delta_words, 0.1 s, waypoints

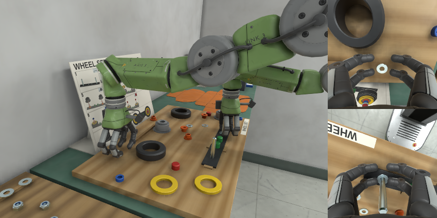R 264 363 783, 6 100 -1, -7 0 -100, 16, tips 18 -16 130, 18 16 130, -18 19 131, -18 -19 131. L -122 361 614, 7 100 -3, -40 0 -92, 33, tips 18 24 131, 18 -24 130, -18 -25 131, -18 24 131. Base. Camera 387, 1 33 94, 100 -4 0

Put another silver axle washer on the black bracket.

R right 0 tipaway 0 close 1t500500500i500500500m500475484r500525484 L down 11 near 1 tipaway 0 close 1t500501500i500500500m500500500r500500500 B500500500
